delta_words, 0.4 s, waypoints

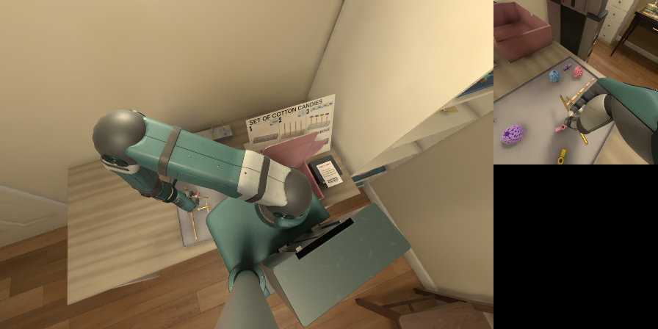R -226 859 229, 13 87 47, 54 34 -77, 4, tips 15 33 124, 16 58 125, 7 45 63. Base. Head -30 66. Camera 943, 0 91 41, 100 0 0

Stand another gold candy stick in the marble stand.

R left 15 up 24 away 92 tipaway 7 cw 16 tipleft 19 close 4t500508498i501492497m500500500 B500500500
